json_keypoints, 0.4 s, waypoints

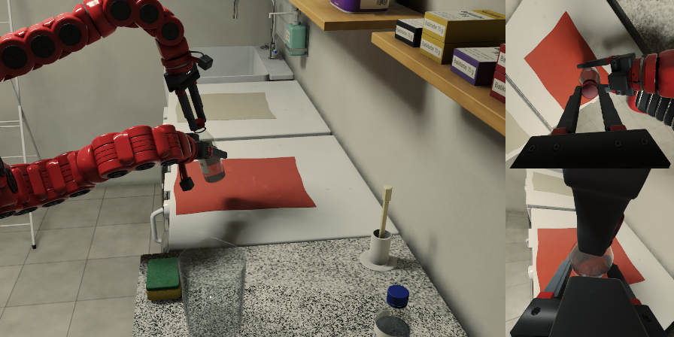R 679 -253 122, 85 21 -49, 35 -91 21, 55. L 645 -244 223, 19 -15 -97, -96 -21 -16, 30. Camera -188 -1060 688, 70 55 -46, 61 -79 0
{"right": {"points": [577.9, -278.8, 180.3, 666.2, -218.7, 113.8, 692.7, -287.4, 129.5]}, "left": {"points": [622.2, -225.7, 339.8, 620.8, -248.9, 219.4, 669.4, -238.2, 227.3]}}

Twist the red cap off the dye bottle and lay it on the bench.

{"right": {"points": [577.8, -278.0, 180.4, 668.0, -222.5, 115.2, 691.0, -282.0, 129.0]}, "left": {"points": [622.1, -225.7, 343.7, 636.2, -248.6, 226.3, 654.0, -238.7, 228.3]}}
